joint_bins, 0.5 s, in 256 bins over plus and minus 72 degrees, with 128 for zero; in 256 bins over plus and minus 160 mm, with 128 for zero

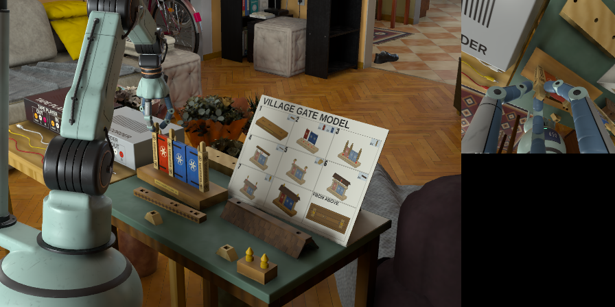R joints -26 24 89 -6 58 130, 464 230 167, 1 0 -100, -19 -98 0, 23, tips 0 -19 147, 17 10 147, -17 10 147. Torso joints 210. Base. Camera -877 -978 812, 76 53 -38, 57 -82 -1

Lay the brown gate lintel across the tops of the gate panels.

128 110 150 125 115 113 87 128 122 128 133 131 128 123 131 128 128 128 128 128
